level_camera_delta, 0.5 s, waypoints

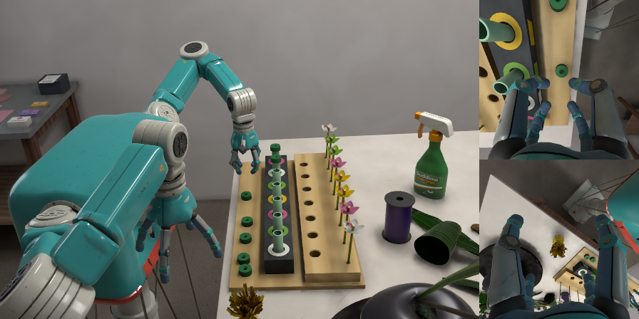R -151 559 715, 0 100 0, 20 0 98, 126, tips 0 -73 123, 72 0 123, 0 72 123, -72 0 123. L -35 747 1333, 0 100 0, -75 0 -67, 43, tips 0 28 123, 28 0 123, 0 -28 123, -28 0 123. Base. Camera 869, -4 47 88, 100 7 0

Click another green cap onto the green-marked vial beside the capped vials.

R500500500 L493573496500500500499t500499499i500500500m500500500r500500500 B500500500
